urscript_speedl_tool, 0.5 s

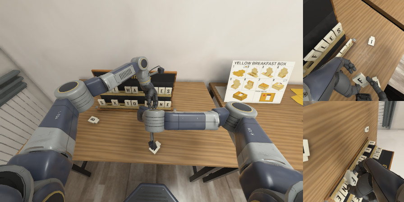R -1 487 352, 44 65 63, -90 33 29, 22, tips 15 21 124, 15 73 125, 6 45 63, -11 43 56, -22 42 51. L 4 465 399, 0 66 -76, -43 -68 -59, 42, tips 15 -19 124, 23 -75 125, 6 -75 125, -10 -40 67, -21 -39 59. Base. Camera 1418, 0 72 69, 100 0 0

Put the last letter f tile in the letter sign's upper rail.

speedl(in_tool([-0.001, 0.003, 0.000, 0.00, 0.00, 0.00]), a=5) # right
rq_move(233) # right
set_thumb([0.000, -0.019, 0.006]) # right
set_index([-0.002, 0.020, 0.006]) # right
set_middle([0.000, 0.000, 0.002]) # right
set_ring([0.000, 0.000, 0.000]) # right
set_little([0.000, 0.000, 0.000]) # right
speedl(in_tool([0.002, 0.014, 0.042, -0.01, 0.01, 0.00]), a=5) # left
rq_move(143) # left
set_thumb([0.000, 0.000, 0.000]) # left
set_index([0.000, 0.000, 0.000]) # left
set_middle([0.000, 0.000, 0.000]) # left
set_ring([0.000, 0.000, 0.000]) # left
set_little([0.000, 0.000, 0.000]) # left
set_base([0.000, 0.000, 0.000])
